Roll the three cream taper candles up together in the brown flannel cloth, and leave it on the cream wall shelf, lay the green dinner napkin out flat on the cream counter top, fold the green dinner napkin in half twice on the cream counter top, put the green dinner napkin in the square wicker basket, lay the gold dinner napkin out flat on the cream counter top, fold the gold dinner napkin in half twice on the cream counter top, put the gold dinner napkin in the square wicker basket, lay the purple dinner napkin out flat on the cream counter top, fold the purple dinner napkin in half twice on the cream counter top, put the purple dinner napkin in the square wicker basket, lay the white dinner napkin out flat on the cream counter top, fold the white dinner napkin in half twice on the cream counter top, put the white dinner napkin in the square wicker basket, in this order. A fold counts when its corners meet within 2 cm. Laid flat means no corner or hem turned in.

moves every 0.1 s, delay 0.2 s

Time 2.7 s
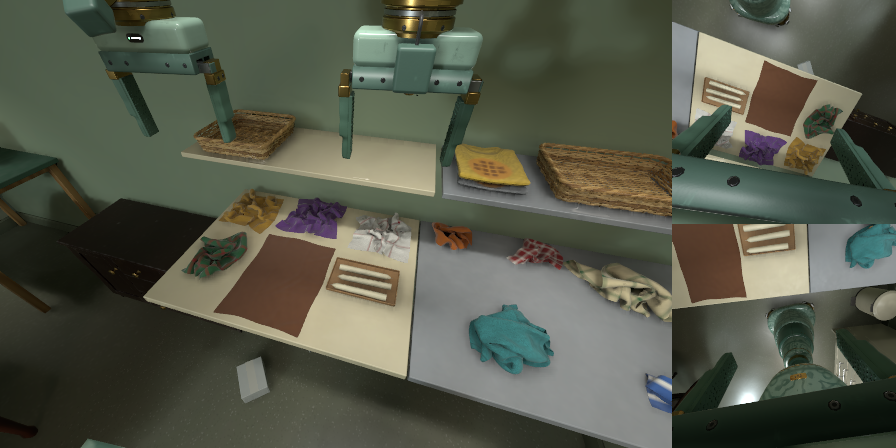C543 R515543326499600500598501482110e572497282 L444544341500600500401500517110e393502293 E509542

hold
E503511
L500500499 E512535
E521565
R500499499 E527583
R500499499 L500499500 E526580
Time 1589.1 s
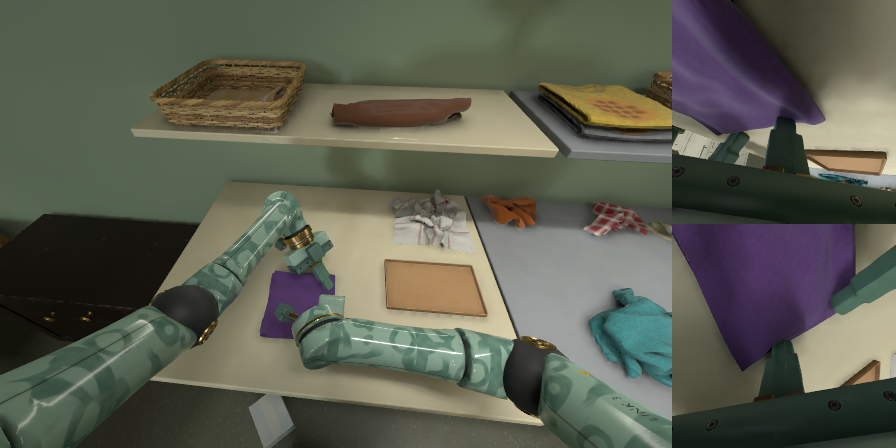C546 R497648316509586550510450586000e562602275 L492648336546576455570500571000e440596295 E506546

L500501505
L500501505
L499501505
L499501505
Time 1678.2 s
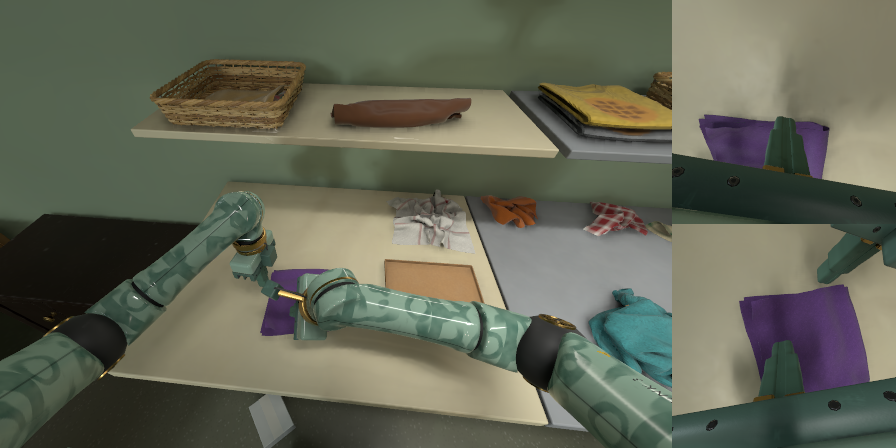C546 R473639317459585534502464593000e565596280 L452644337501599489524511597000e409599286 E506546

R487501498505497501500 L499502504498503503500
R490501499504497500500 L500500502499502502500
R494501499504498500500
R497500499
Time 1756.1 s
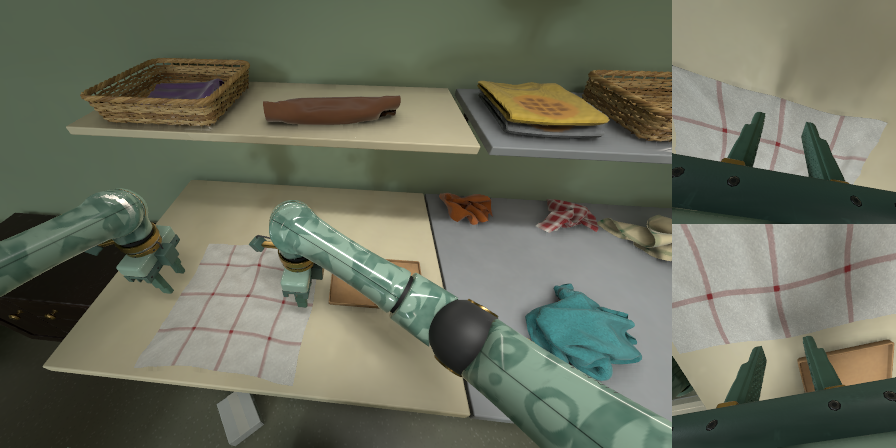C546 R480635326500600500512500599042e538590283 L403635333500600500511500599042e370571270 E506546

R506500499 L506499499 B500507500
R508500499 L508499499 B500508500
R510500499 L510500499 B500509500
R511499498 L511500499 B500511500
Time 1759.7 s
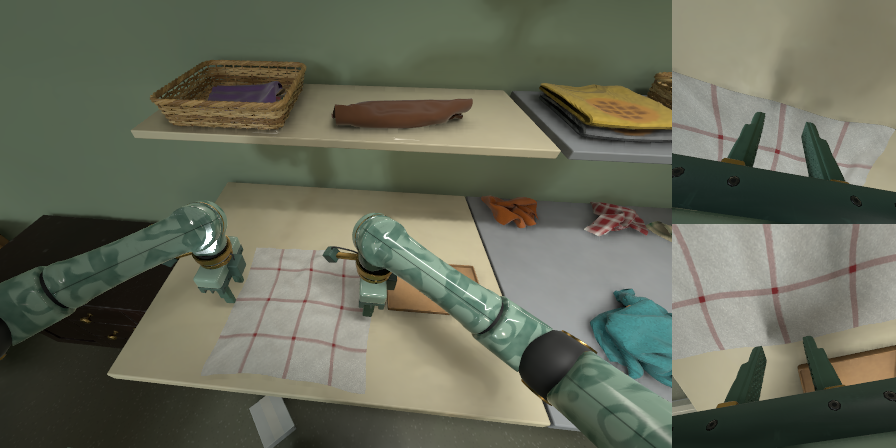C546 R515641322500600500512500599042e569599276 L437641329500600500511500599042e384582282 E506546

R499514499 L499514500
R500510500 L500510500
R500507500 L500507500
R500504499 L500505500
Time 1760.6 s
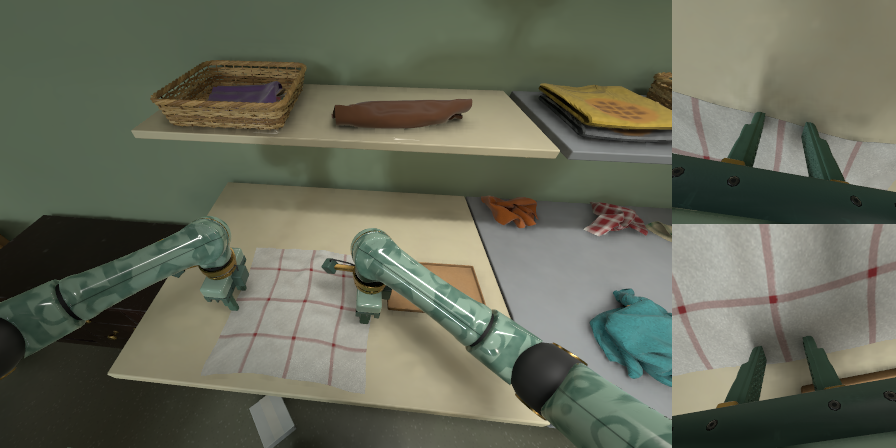C546 R514649322500600500512500599042e567602274 L436650330500600500511500599042e386586280 E506546

hold
hold
R500502500500500500495 L500502500500500500495
hold
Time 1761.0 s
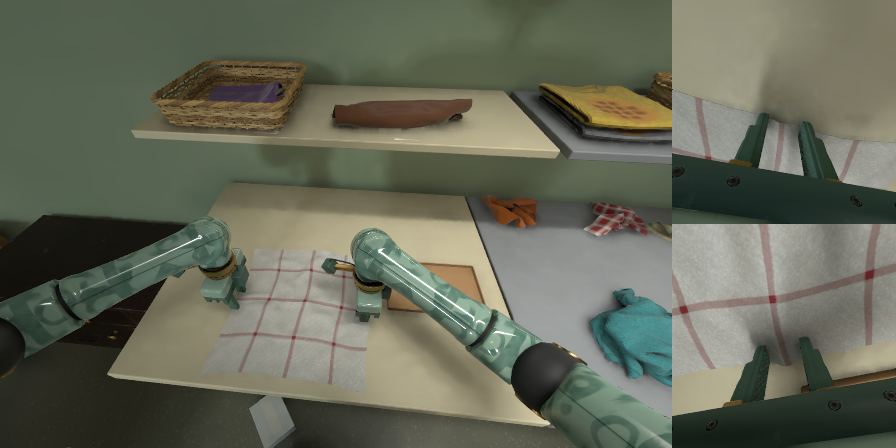C546 R514649322500600500512500599034e567602274 L436650330500600500511500599034e386586280 E506546

R500502500500500500494 L500502500500500500494
hold
R500502499500500500495 L499502500500500500495
hold
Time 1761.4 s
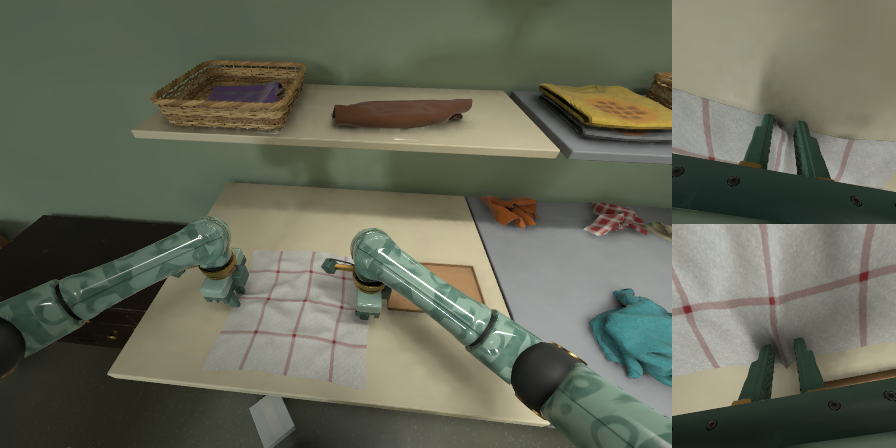C546 R514649322500600500511500599023e567602274 L436650330500600500511500599024e386586280 E506546

R501502500
R501502500500500500494 L500502500500500500493
hold
R500502500500500500496 L500502500500500500496
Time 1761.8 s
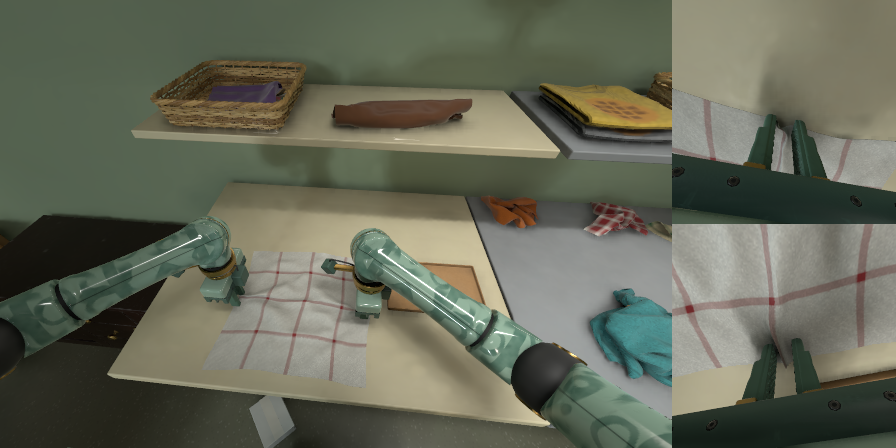C546 R514649322500600500511500599018e567602274 L436650330500600500511500599019e385586280 E506546

hold
R500502500499500500495 L499502500500500500495
hold
hold
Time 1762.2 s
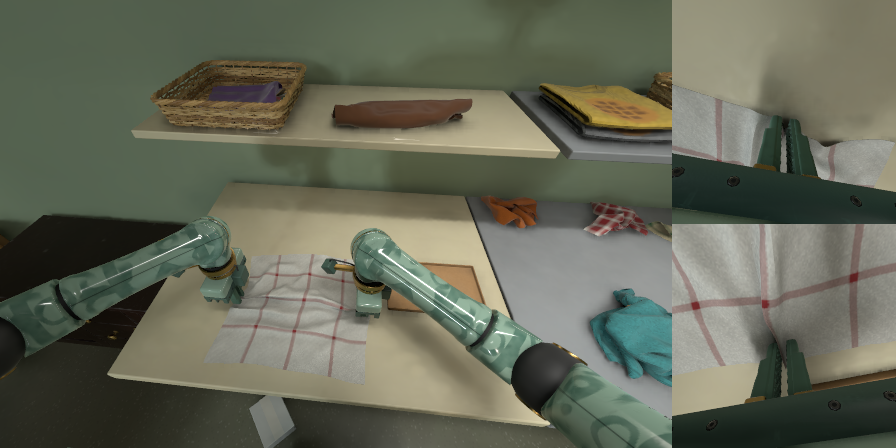C546 R514649322500600501511500599008e567602274 L436650330500600500511500599008e386586280 E506546

hold
hold
R501499500501501500500 L500499500501500500500
R501495500 L500496500
R500490499501500500500 L499491499501500500500
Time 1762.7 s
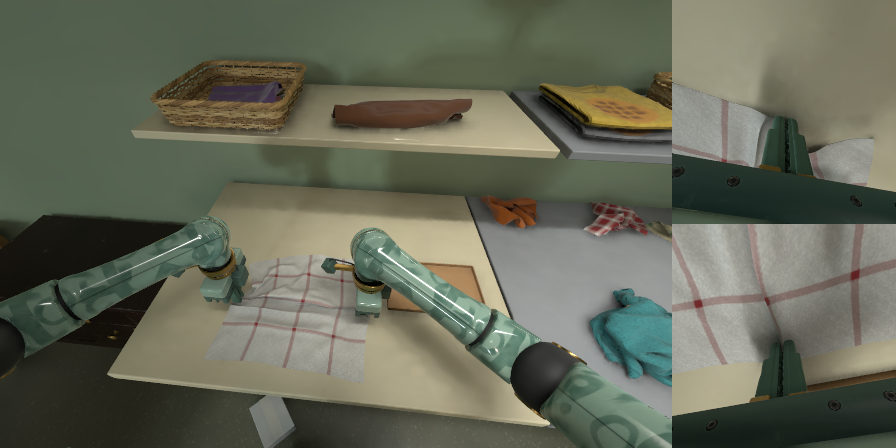C546 R514649322500600500511500599002e566602274 L436650330500600500511500599002e385586280 E506546

R500485499502500499500 L499486499502500500500
R501484500 L500484500502501500500
R501483500502500500500e501497503 L500483500502501500500
R501481502503500500500 L500481501502500500500
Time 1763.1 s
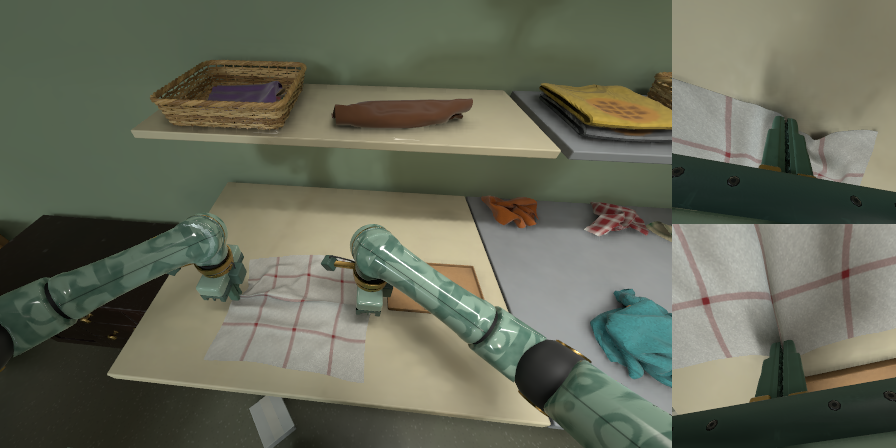C546 R514645322500600503512497599002e568601274 L436646330501600503511497599002e384585279 E506546

R500481502503500499500 L501480501503500500500
R500483502503500499500 L500482502503500500500
R500486502503500500500 L500486502503500500500
R501492501 L500492501
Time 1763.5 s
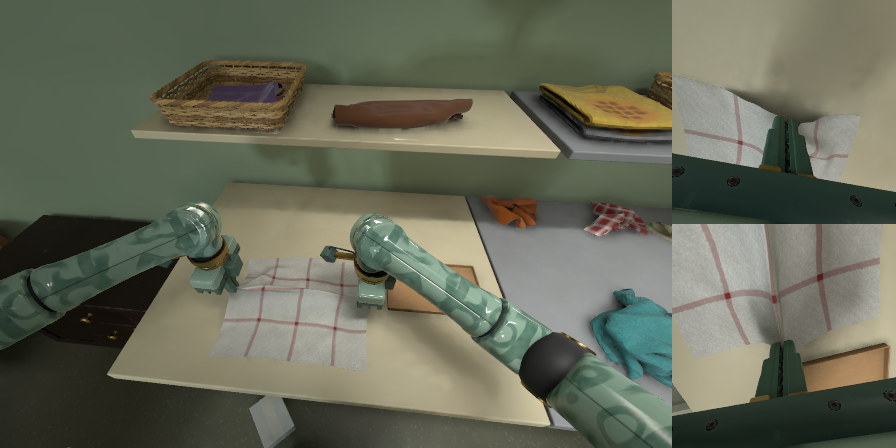C546 R514637323501600507512493599002e569599276 L436638330501600507512493599002e382581280 E506546

hold
R500499500 L500500500
hold
hold
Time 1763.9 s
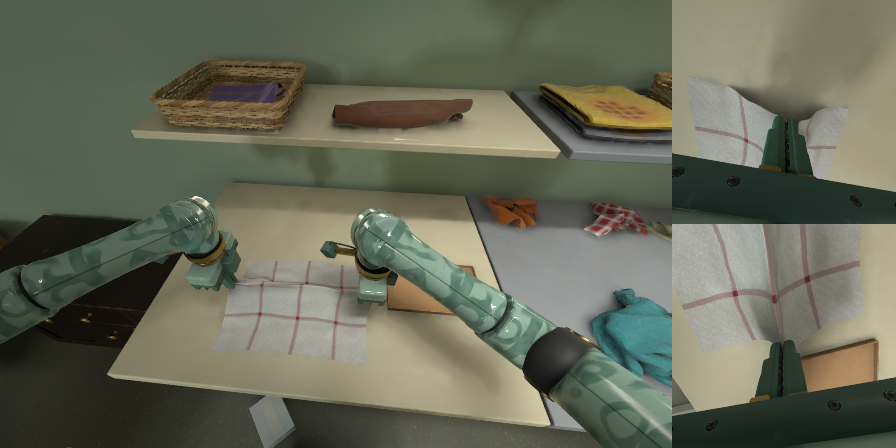C546 R514634323501600508512491599002e570598277 L436635331501600509512491599002e381580280 E506546

hold
R500496501501500500500 L500496501501500500500
R501492503503500500500 L501491502502500500500
R501486505503500499500 L501485504503500499500
R502481506503500499500 L501481506504499499500
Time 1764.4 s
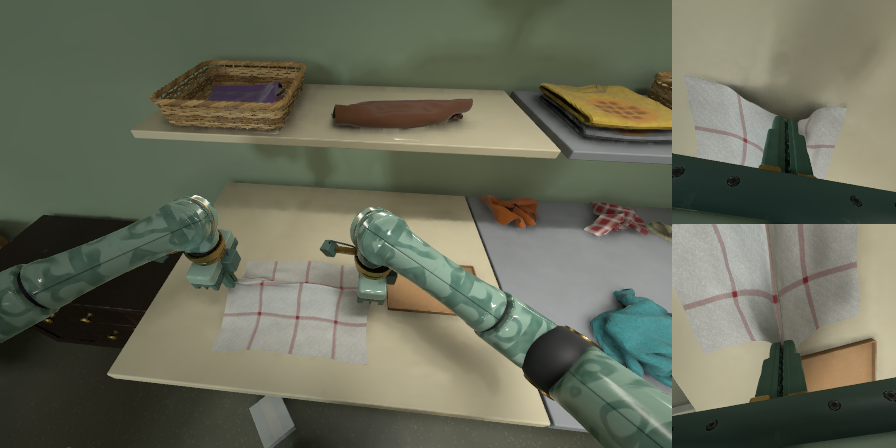C546 R514633324501600510512490599002e570597277 L437634331501600509512491599002e381580280 E506546

R501478508504500500500 L501478508504499500500
R502477510504500500500e501490509 L502476509504500500500
R502477510504500499500 L502477510504500500500
R502478510504500499500e504483512 L502478510504500499500
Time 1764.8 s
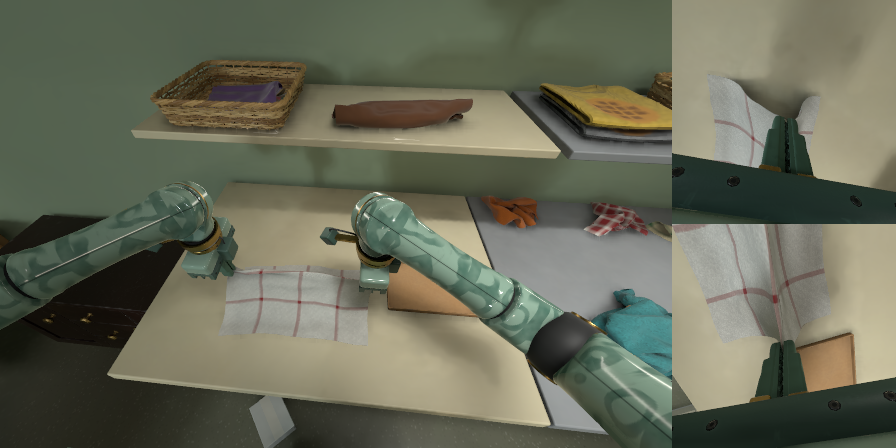C546 R515625327501599515512485598002e571594281 L437625334502599515511485598002e380577281 E506546

R502480512504500499500e507480513 L502480511504500499500
R503481515503500500500e504482512 L502481514503500500500
R503482517503500500500e499487509 L503482517503500500500
R503481519503500500500 L503481520504500500500
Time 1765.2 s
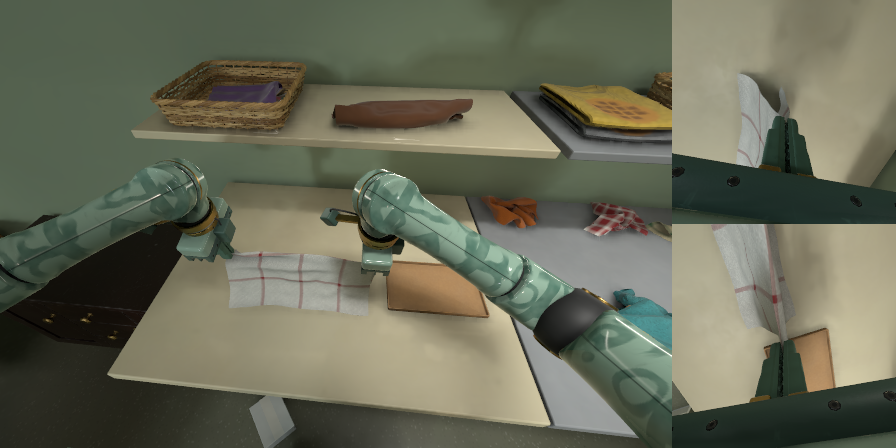C546 R516616332503598521512479597002e573587286 L438616339503598521511479597002e380573284 E506546

R502482520503500500500 L502482519504500500500
R502485518503500500500 L502485517503500500500
R502489514504500499500 L502488514503500500500
R502492509 L502492510
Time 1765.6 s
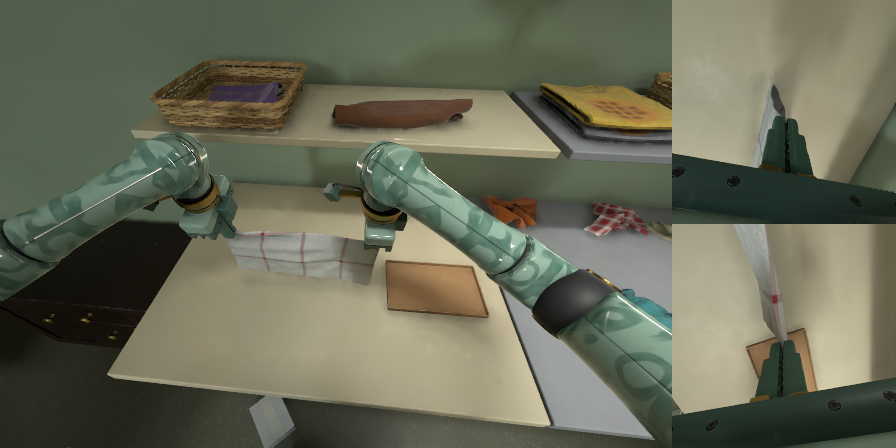C546 R517608340503597524511476596002e572581290 L439609347503597525511475596002e383571289 E506546

L501496504
R500498501501500500500 L500498501501500500500
hold
hold
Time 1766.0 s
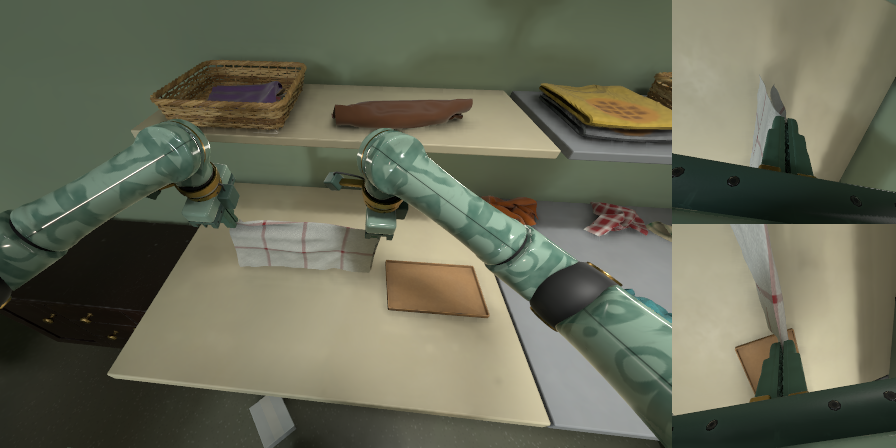C546 R518605344504596527511473596002e571579291 L440606351503596527511473596002e385570291 E506546

R500500499
hold
hold
hold
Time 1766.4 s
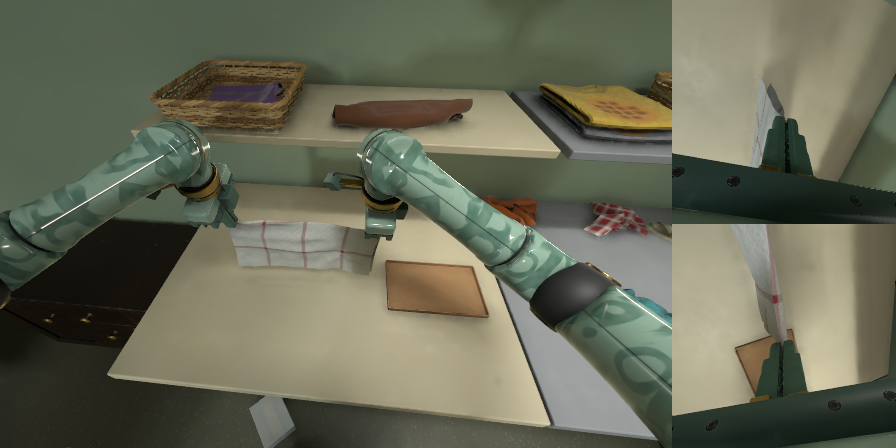C546 R517605344503596527511472595002e571579291 L440606351503596527511472595002e385570291 E506546

hold
hold
hold
hold
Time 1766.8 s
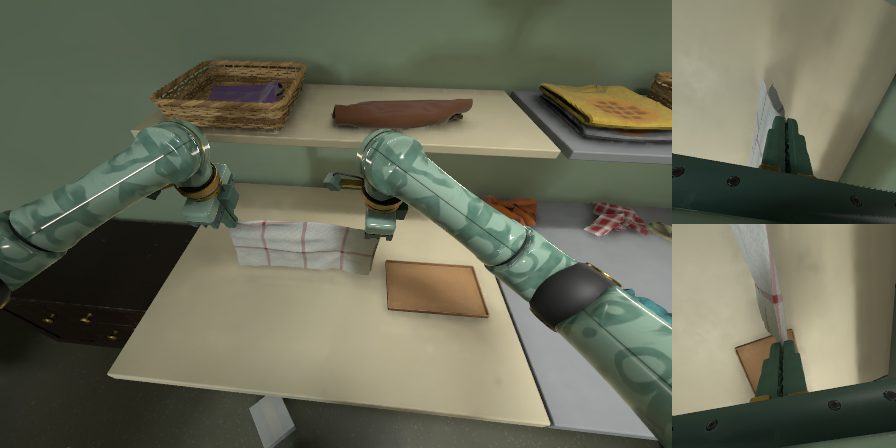C546 R517605344504596527511472595002e571579291 L440606351503596527511473596002e385570291 E506546

hold
hold
hold
R500501502501500500500 L500501502501500499500
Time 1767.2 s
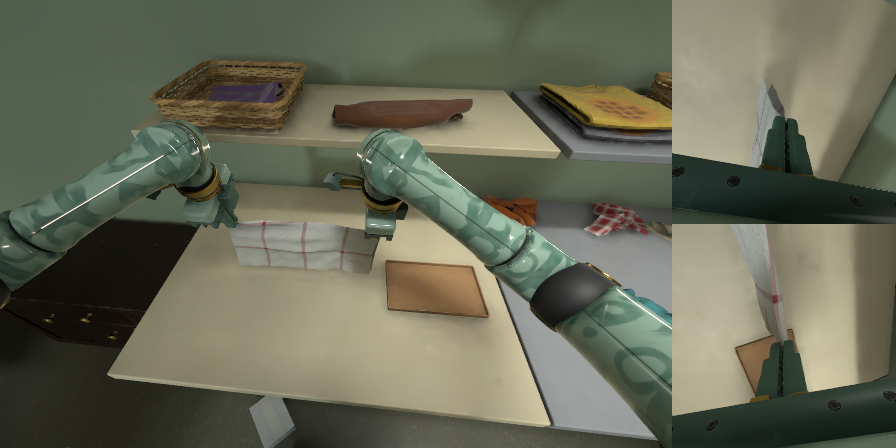C546 R517605344504596527511472595002e571579291 L440606351503596527511473596002e385570291 E506546

R501502506503500500500 L500502505503500499500e502508498
R501504509504500500500 L501504509504500500500
R501505510505500500500 L501506510505500500500
R501506509505500500500 L501507509505500500500
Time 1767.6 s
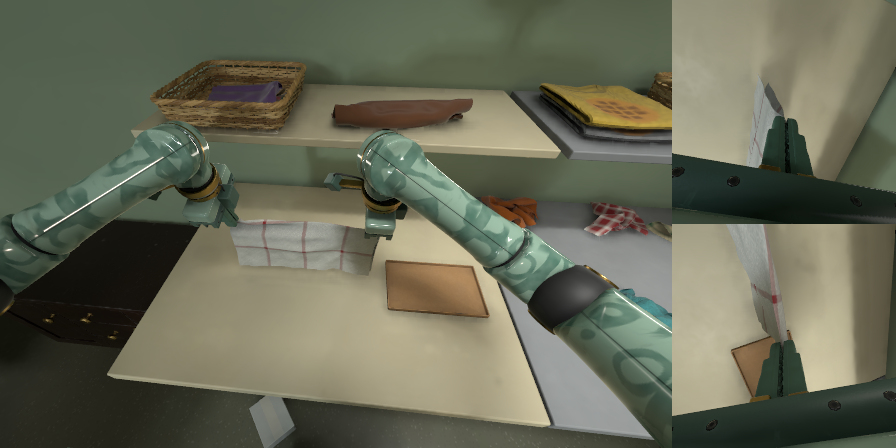C546 R518606345504595530511470595002e570580291 L440607353504595530511470595002e385572290 E506546

R501507507504500500500e497509495 L501507507504500500500
R501507504503500500500e497508495 L501506504503500500500
R500508501 L500507501
R500507499 L500507499
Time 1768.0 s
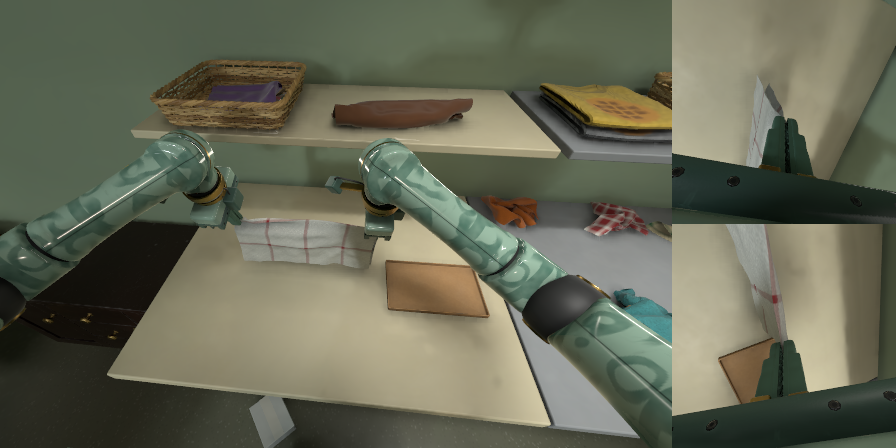C546 R518609349504594535511465593002e569583289 L440610356504594535511465593002e387575290 E506546

R500508498501500499500 L500508498501500499500
R500508497 L500509498
R500508496501500500500 L499508496501500500500
R499508490 L499508489
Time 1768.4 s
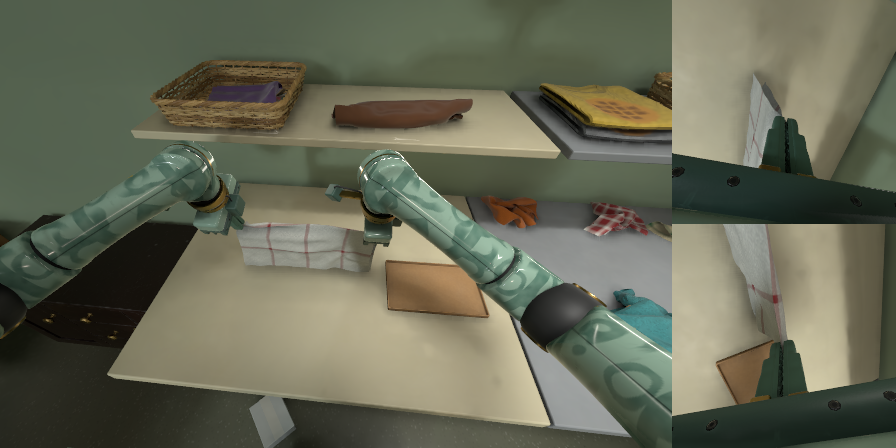C546 R518613349504593537511463592002e569586287 L440614356505593536511463592002e387577289 E506546

R498508481 L498507482
R498508474 L498508475
R498509471 L497509471
R498511474 L497511473500500500500
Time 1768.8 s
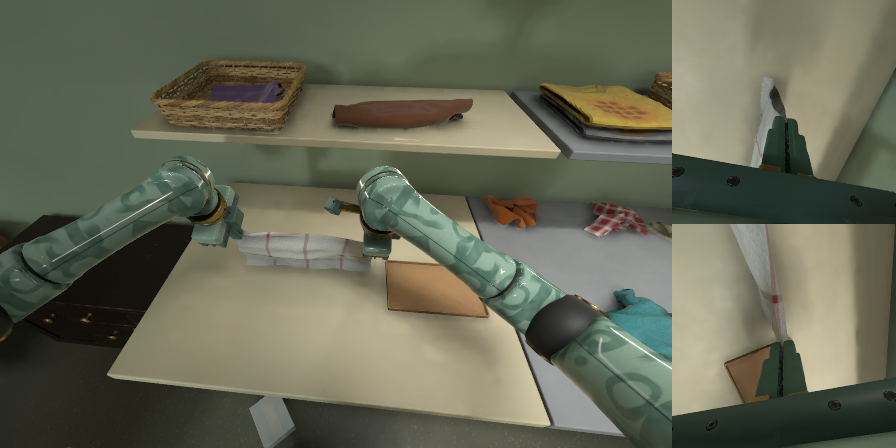C546 R517616343504593538511462592002e571589285 L440617351504593537511463592002e384578285 E506546

R498514478500500500500 L498514478
R498516481 L498517481501500500500
R498518482501500500500 L498519482
R498519482 L498519482
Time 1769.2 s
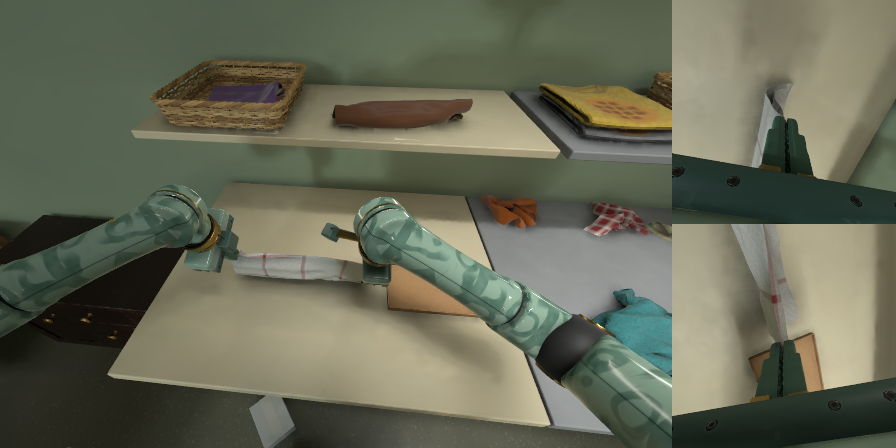C546 R516622333504592538511462592002e574594280 L439623340505593538511462592002e379579278 E506546

R498519482 L498519482501500500500
R499519482501500500500 L498519482
R499520482 L499520482501499500500
R498521482501500500500 L499521482502499500500
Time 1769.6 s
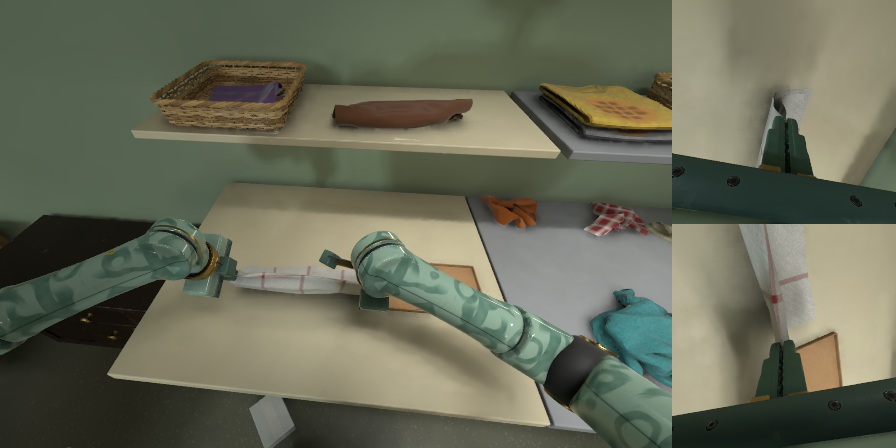C546 R515630325504592539511461591002e575599274 L438631332505592539511461591002e375580272 E506546

R498520482502500500500 L498521483502500500500
R498518482 L498518483
R499516483502500500500 L498515483502500500500
R499513483 L498514482
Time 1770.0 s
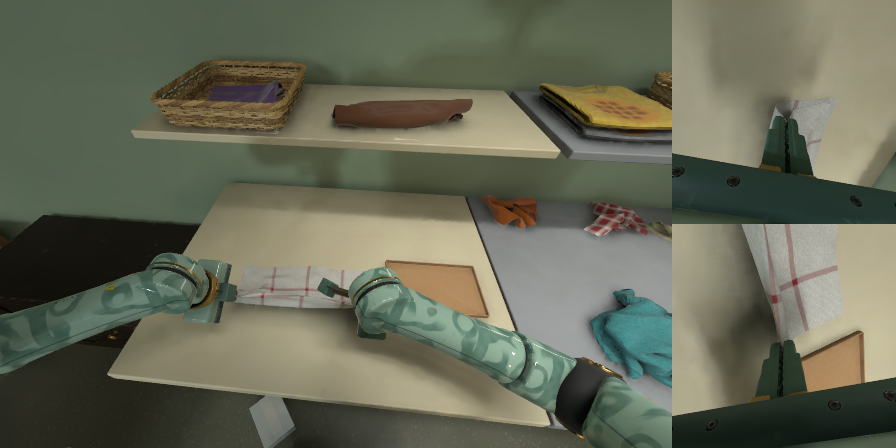C546 R514639317504591541511459591002e577603268 L437640325505591541510459591002e374582266 E506546

R498511481502500500500 L498512481502500500500
R498510481 L498510481
R499509482502500499500 L498509482502500500500
R499506486 L499506486
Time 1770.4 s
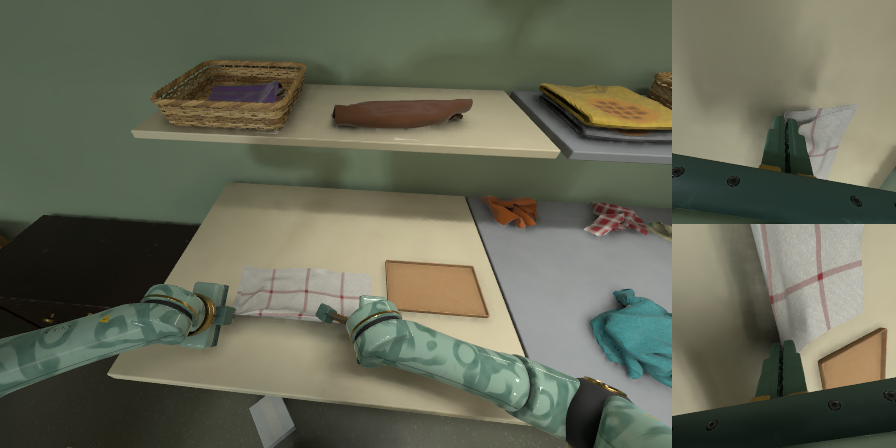C546 R514645310504590543511456589002e578606263 L436646317505590543510456589002e371582260 E506546

R499504491501500500500 L499504491501500500500
R500502495 L499502496
L500501498
hold
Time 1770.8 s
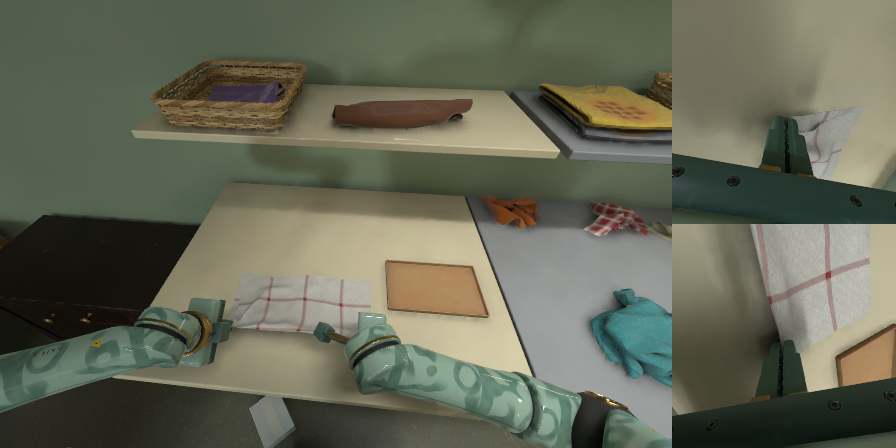C546 R513648305505589545510455589002e578608259 L435648312505589545510455589002e370582257 E506546

hold
hold
R500498500500500500513 L500498500500500500513
R500497500500500500528 L500497500500500500528
R500496500 L500496500
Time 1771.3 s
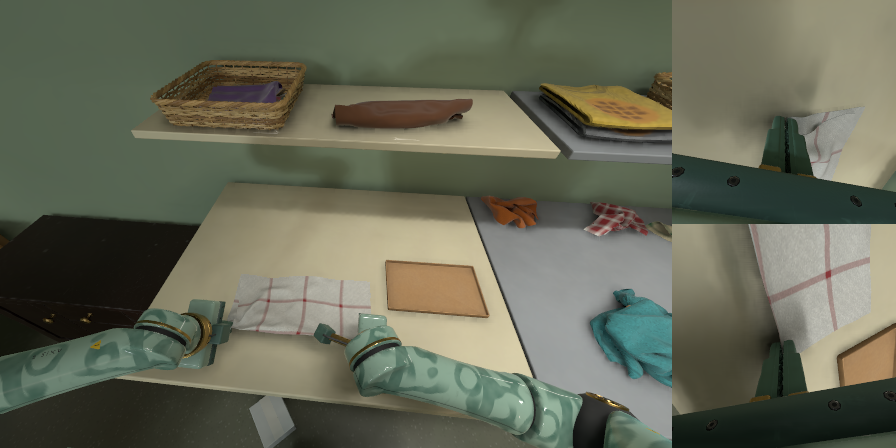C546 R513648305505589545510455589003e579608259 L435648312505589545510455589002e370582257 E506546

R500497500 L500499497499500500503
R499496499 L500497498
R500495499498500500503 L500496499498500500500
R500491500494500500500 L500491500494500500500
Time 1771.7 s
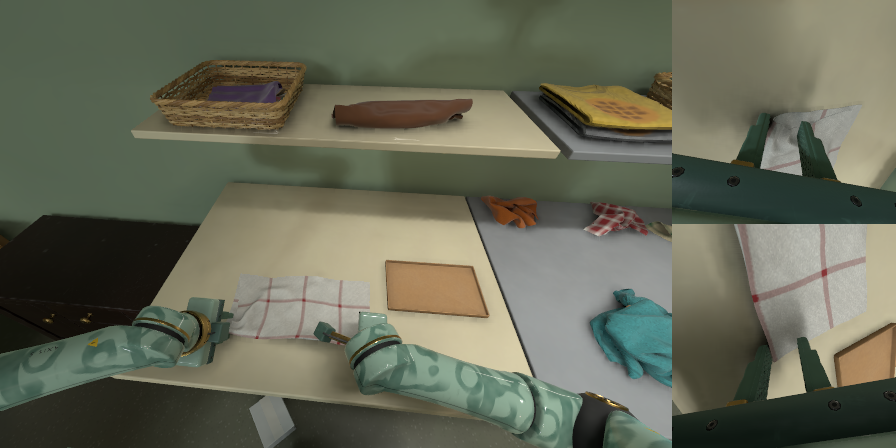C546 R513646305505589545510455589030e578608259 L435647312505589545510455589032e370581257 E506546

R500485501491500501500 L500485500491500501503
R500479500489500501500 L500478501489500501500
R501476500488500501503 L500475501488500501500
R500478500489500501500e494490519 L500478499489501501500
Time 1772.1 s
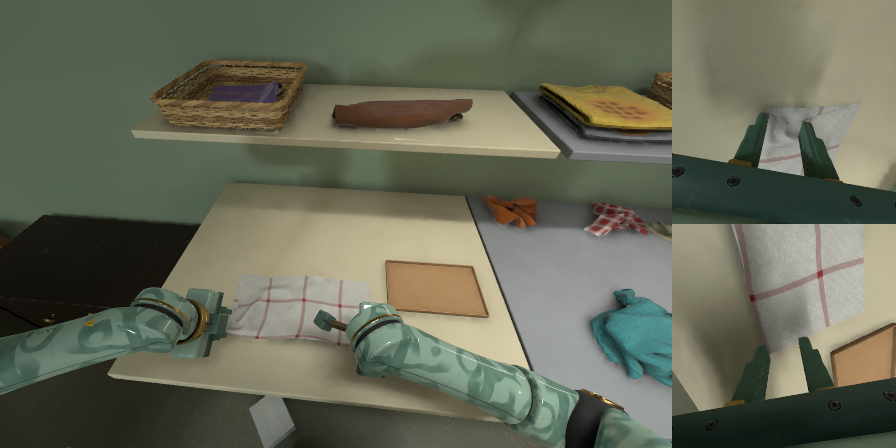C546 R513641305504593536511464593033e577609260 L435642312504593536510464593035e370580259 E506546

R500483500491500500500e502484525 L501483499490501501500
R500491500494500500500e503487518 L500491500494500501500
L500497500
hold
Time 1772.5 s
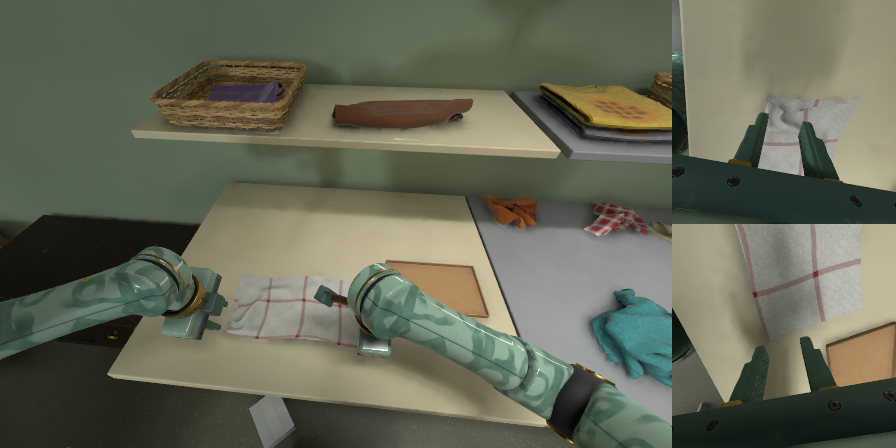C546 R513633305502598522511478597036e574605267 L435634312503598521511478597035e370577266 E506546

hold
L501502503498500500512
L501504507495501501523
L502507511493501501500
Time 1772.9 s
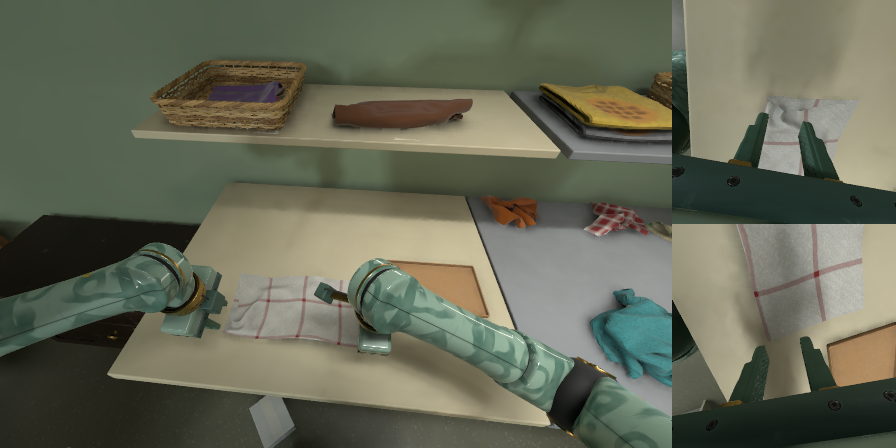C546 R513633305502598521511479597036e575604269 L435634312502598521511479597035e371577267 E506546

L502509513492501501510
L503511515492501501500
L503512515492502501511
L502513512493501501500
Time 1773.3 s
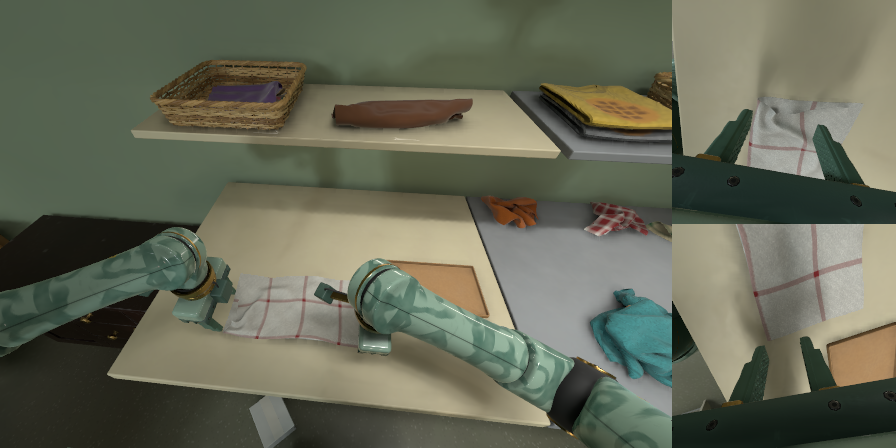C546 R513633305502598521511479597036e575603269 L436637317501600510513490599068e375580271 E506546

L501513508495501500500
L500513503
L500512500499500500500
L501512500
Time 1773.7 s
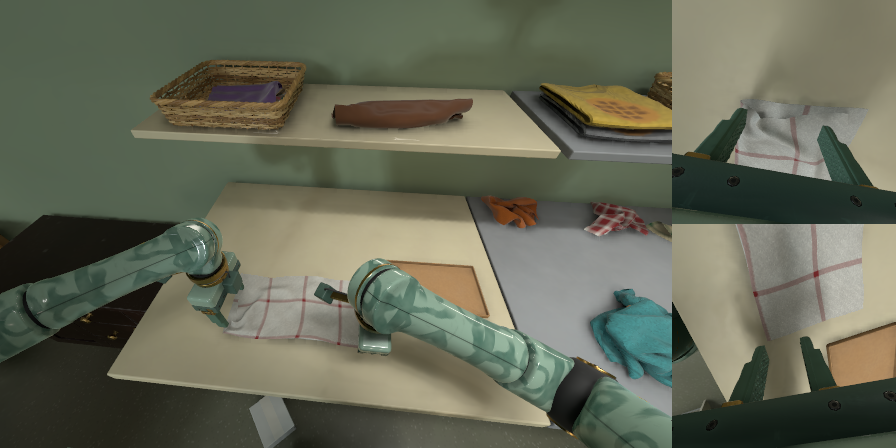C546 R513633305502598521511479597036e575603269 L437643322500600500515500599079e380583276 E506546

L500511500
L500509499
L500506499
L500504500
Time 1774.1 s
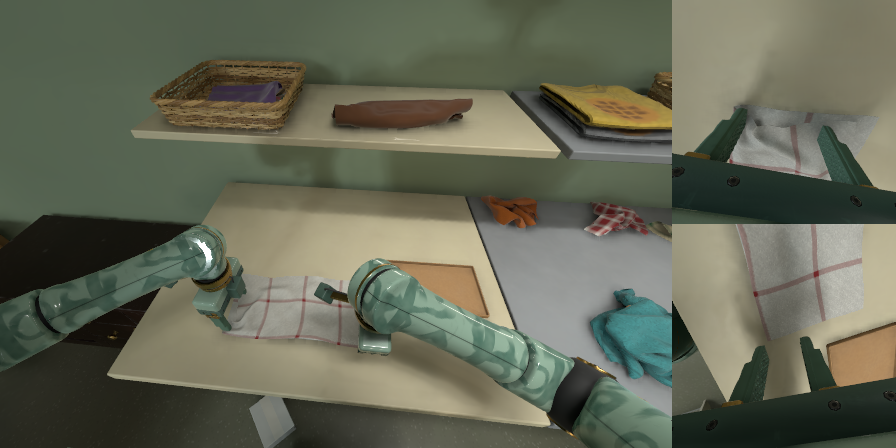C546 R513633305502598521511479597036e575603269 L437648322500600499515501599079e382586276 E506546

L500503500
L500502500
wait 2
L500502501501499500505
L500502502501499500509
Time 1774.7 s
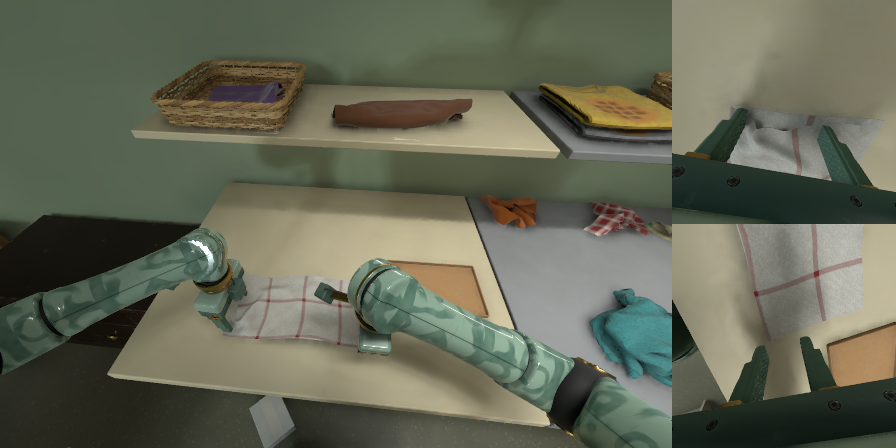C546 R513633305502598521511479597036e575604269 L437650322500600499515500599079e382587276 E506546

L500502503
L500502502500499500505
L500502503
L500502503501499500505
